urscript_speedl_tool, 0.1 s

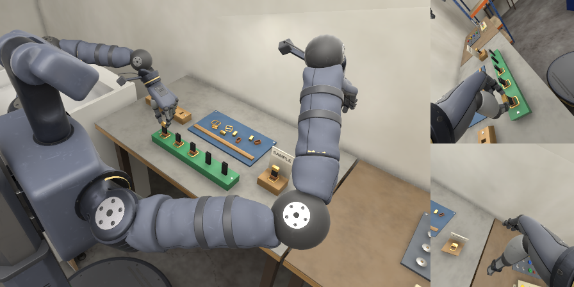R 282 469 657, 0 100 0, 73 0 68, 96, tips 15 -12 123, 21 106 124, 4 106 125, -13 107 122, -28 104 102. L -157 711 916, 0 100 0, -77 0 64, 8, tips 15 -31 124, 15 -63 125, 7 -45 63, -10 -42 56, -22 -42 50. Base. Camera 802, 2 66 75, 100 -3 0

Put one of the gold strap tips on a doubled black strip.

speedl(in_tool([0.000, 0.000, 0.000, 0.00, 0.00, 0.00]), a=5) # right
rq_move(0) # right
set_thumb([0.000, 0.000, 0.000]) # right
set_index([0.000, 0.000, 0.000]) # right
set_middle([0.000, 0.000, 0.000]) # right
set_ring([0.000, 0.000, 0.000]) # right
set_little([0.000, 0.000, 0.000]) # right
speedl(in_tool([-0.001, 0.009, 0.023, 0.00, 0.00, 0.00]), a=5) # left
rq_move(255) # left
set_thumb([0.000, 0.000, 0.000]) # left
set_index([0.000, 0.000, 0.000]) # left
set_middle([0.000, 0.000, 0.000]) # left
set_ring([0.000, 0.000, 0.000]) # left
set_little([0.000, 0.000, 0.000]) # left
set_base([0.000, 0.000, 0.00])
